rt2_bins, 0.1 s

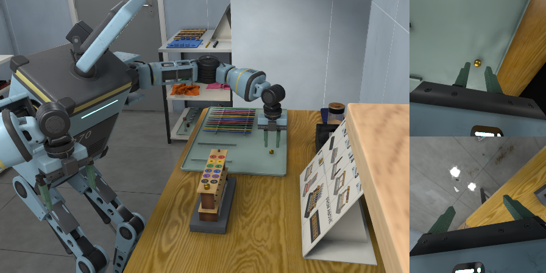R 379 -329 233, 0 0 -100, 25 97 0, 110. L 602 471 47, 0 0 -100, 94 34 0, 34. Base. Camera 1135 -871 804, -48 76 -45, 86 51 -5

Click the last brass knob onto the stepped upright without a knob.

0 128 128 128 128 128 128 0 128 128 126 128 128 128 176 128 128 128
